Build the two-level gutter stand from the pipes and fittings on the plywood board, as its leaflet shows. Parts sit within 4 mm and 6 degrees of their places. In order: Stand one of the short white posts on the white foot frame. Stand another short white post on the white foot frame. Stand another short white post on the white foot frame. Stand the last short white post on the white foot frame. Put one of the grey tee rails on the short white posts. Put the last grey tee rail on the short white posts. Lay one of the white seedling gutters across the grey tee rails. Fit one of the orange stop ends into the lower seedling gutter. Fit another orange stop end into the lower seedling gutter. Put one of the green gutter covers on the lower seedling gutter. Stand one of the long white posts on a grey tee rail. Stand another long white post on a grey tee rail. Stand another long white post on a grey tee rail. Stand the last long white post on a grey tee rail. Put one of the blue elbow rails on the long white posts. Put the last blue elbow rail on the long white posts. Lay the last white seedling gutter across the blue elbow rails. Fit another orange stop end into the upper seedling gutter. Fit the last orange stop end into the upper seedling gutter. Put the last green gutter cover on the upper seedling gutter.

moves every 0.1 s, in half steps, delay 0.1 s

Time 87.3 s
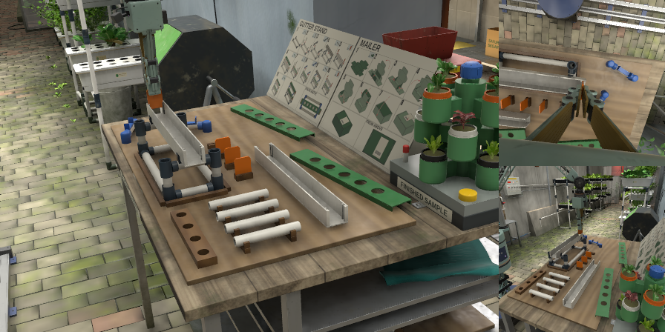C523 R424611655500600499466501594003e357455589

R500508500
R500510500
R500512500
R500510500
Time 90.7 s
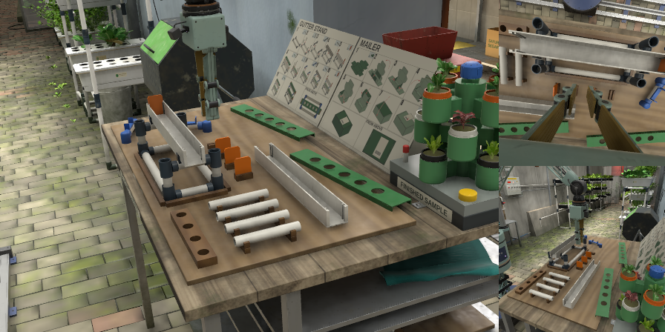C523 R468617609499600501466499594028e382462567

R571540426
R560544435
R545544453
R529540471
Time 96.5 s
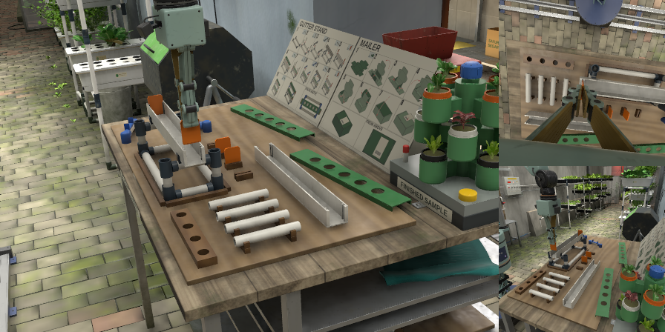C523 R459604561500600500466500594003e370445538

R500508500
R500510500
R500510500
R500510500
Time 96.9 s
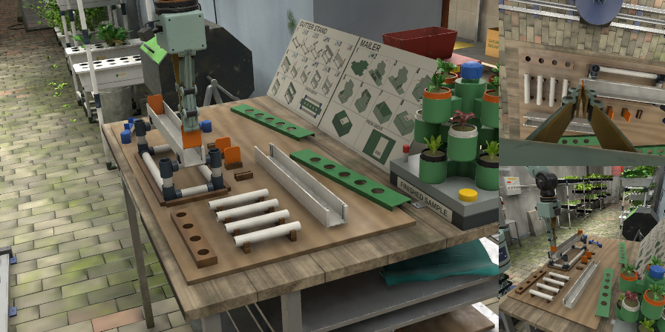C523 R459607561500600500466500594003e371446539

R500510500
R500510500
R500510500
R500510500
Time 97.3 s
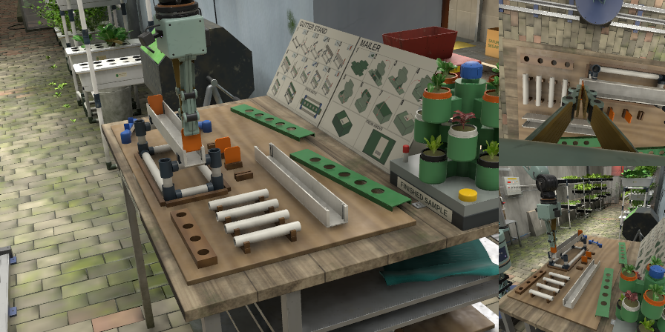C523 R459609561500600500466500594003e373447539

R500510500
R500510500
R500510500
R500512500
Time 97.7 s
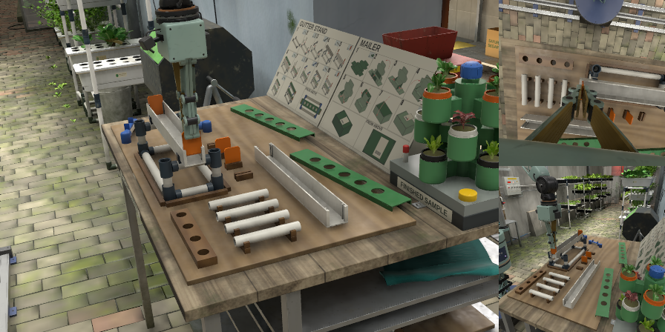C523 R459611561500600500466500594003e374448539

R500512500
R500510500
R500510500
R500510500
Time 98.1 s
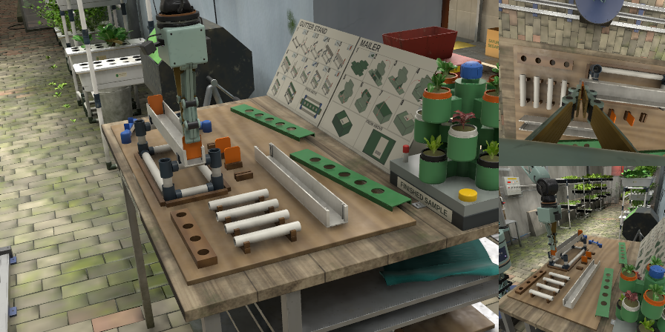C523 R459613561500600500466500594003e375449540

R500510500
R500506500
R500504500
hold
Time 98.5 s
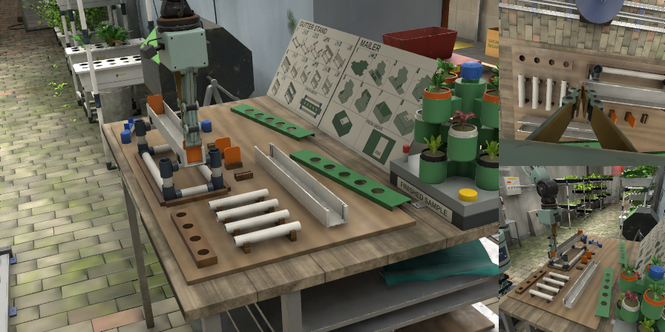C523 R459615561500600500466500594003e376449540

hold
R500500500500500500522
hold
hold
hold
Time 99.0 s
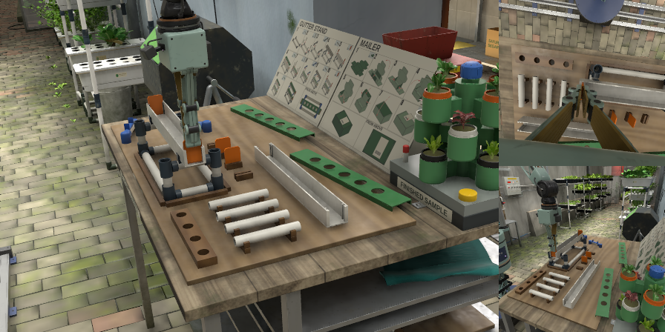C523 R459616561500600500466500594003e376450540

hold
hold
hold
R500492500
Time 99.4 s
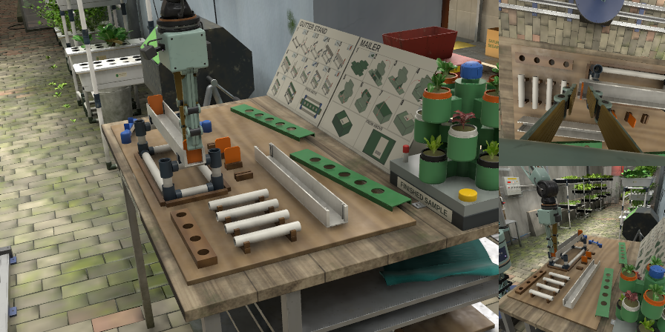C523 R459616561500600500466500594028e376450540

R500480500
R504470500
R512468503
R533480507500506500500
